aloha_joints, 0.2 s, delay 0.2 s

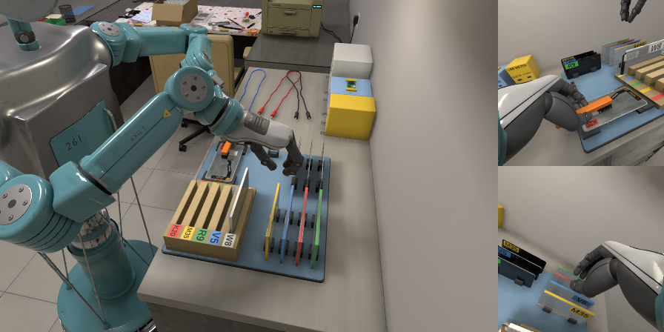R joints 95 21 -64 84 49 -78 60, 654 -58 172, 19 22 -96, 98 0 19, 12, tips 16 33 124, 21 58 125, 4 61 124. L joints 69 65 -65 136 46 -61 90, 467 158 41, 10 -51 -86, -99 -10 -5, 10, tips 17 -36 122, 23 -62 124, 5 -61 123. Torso joints 270. Base. Camera 751 -537 586, -24 72 -65, 95 31 0
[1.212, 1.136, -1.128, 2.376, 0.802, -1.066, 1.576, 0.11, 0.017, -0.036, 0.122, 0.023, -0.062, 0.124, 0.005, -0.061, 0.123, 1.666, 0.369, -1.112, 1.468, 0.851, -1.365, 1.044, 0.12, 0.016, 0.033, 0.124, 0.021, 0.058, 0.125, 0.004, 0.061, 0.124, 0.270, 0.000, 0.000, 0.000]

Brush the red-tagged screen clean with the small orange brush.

[1.236, 0.928, -1.148, 2.335, 0.718, -1.216, 1.647, 0.00, 0.018, -0.054, 0.115, 0.022, -0.053, 0.121, 0.005, -0.053, 0.119, 1.688, 0.240, -1.194, 1.152, 0.817, -1.263, 0.787, 0.09, 0.015, 0.032, 0.124, 0.021, 0.062, 0.126, 0.004, 0.061, 0.126, 0.270, 0.000, 0.000, 0.000]
